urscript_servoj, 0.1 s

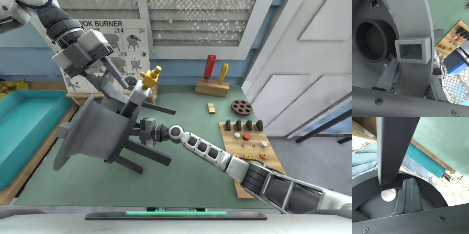R joints 23 7 -59 85 99 -27 55, 363 203 84, 12 99 -9, -67 1 -75, 0. L joints 103 58 -91 105 130 -86 64, 373 165 290, -25 -48 -84, 31 -86 39, 42. Torso joints 419. Base. Head 0 52. Camera 114 0 497, 62 0 -79, 0 -100 0
servoj([0.4016, 0.1193, -1.0346, 1.4814, 1.7305, -0.4681, 0.9545]) # right
rq_move(255) # right
servoj([1.8025, 1.0050, -1.5964, 1.8383, 2.2690, -1.4977, 1.1193]) # left
rq_move(158) # left
set_torso([0.419])
set_base([0.000, 0.000, 0.0000])
set_head([0.0004, 0.9082])

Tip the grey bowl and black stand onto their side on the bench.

servoj([0.5010, 0.0841, -1.1507, 1.4258, 1.5841, -0.3941, 1.1776]) # right
rq_move(254) # right
servoj([1.7134, 1.1288, -1.5629, 1.7935, 2.3618, -1.4866, 0.9228]) # left
rq_move(180) # left
set_base([0.000, 0.000, -0.0003])
set_head([0.0024, 0.9063])
